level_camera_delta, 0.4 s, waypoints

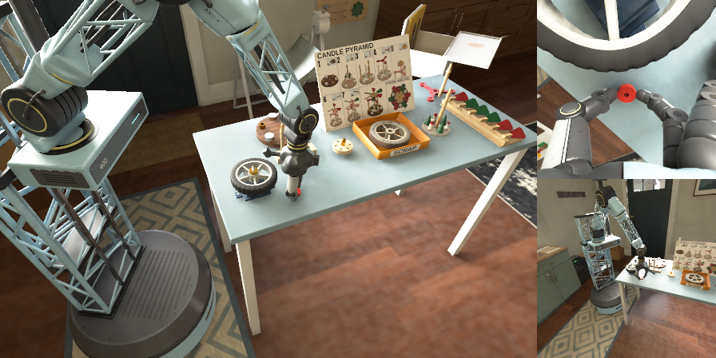R 64 779 743, 0 100 0, 28 0 96, 31, tips 0 -28 176, 30 122 159, 0 26 178, -30 125 157. Base. Camera 803, -2 70 71, 100 3 0

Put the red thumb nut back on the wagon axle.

R500490500500500500481t500519493i500491508m500470488r500490508 B500500500
